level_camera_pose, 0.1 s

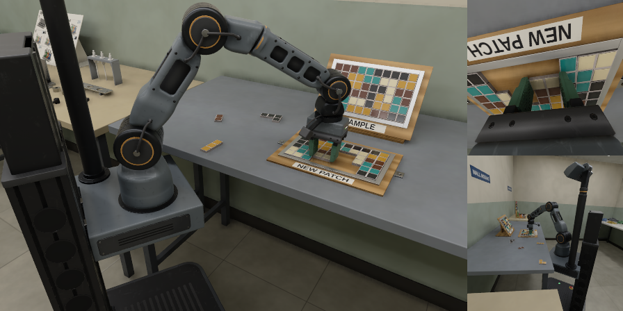R 240 473 841, 1 100 0, -83 0 55, 48. Base. Camera 500, 0 50 87, 100 1 0
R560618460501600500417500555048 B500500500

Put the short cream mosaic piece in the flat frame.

R560618461501600500417501555063
